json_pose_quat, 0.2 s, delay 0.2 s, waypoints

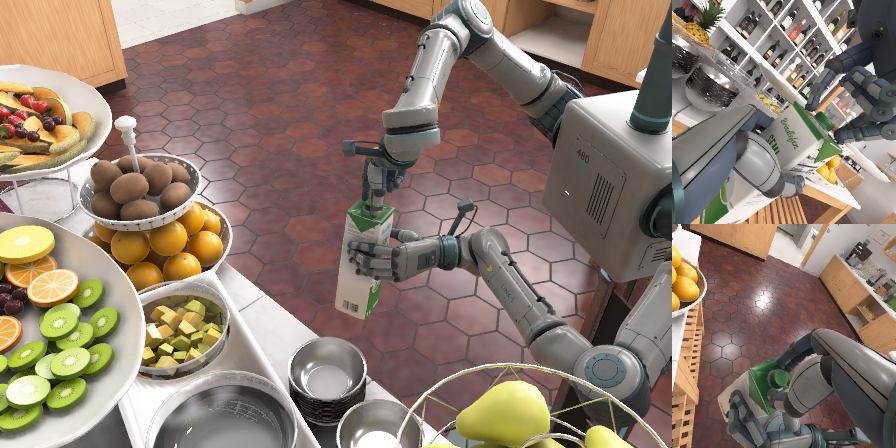R 515 -82 198, 13 5 -99, -20 -98 -8, 36, tips 15 22 122, 24 73 123, 6 73 123, -8 31 78, -18 32 70. L 527 -76 121, 67 -74 -6, -74 -66 -15, 61, tips 14 -10 123, 21 -88 123, 4 -85 123, -13 -85 119, -28 -92 103. Camera 824 726 833, -22 -75 -62, -96 29 0
{"right": {"position": [0.515, -0.082, 0.198], "rotation": [0.033, -0.992, 0.104, -0.062], "gripper": 0.036, "thumb": [0.015, 0.022, 0.122], "index": [0.024, 0.073, 0.123], "middle": [0.006, 0.073, 0.123], "ring": [-0.008, 0.031, 0.078], "little": [-0.018, 0.032, 0.070]}, "left": {"position": [0.527, -0.076, 0.121], "rotation": [0.228, 0.641, -0.344, 0.648], "gripper": 0.061, "thumb": [0.014, -0.010, 0.123], "index": [0.021, -0.088, 0.123], "middle": [0.004, -0.085, 0.123], "ring": [-0.013, -0.085, 0.119], "little": [-0.028, -0.092, 0.103]}}

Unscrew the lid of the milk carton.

{"right": {"position": [0.513, -0.082, 0.198], "rotation": [0.035, -0.992, 0.102, -0.064], "gripper": 0.023, "thumb": [0.015, 0.030, 0.122], "index": [0.024, 0.065, 0.123], "middle": [0.006, 0.067, 0.123]}, "left": {"position": [0.526, -0.076, 0.123], "rotation": [0.227, 0.642, -0.342, 0.648], "gripper": 0.046, "thumb": [0.019, -0.048, 0.113], "index": [0.021, -0.077, 0.124], "middle": [0.004, -0.074, 0.121], "ring": [-0.012, -0.080, 0.119]}}
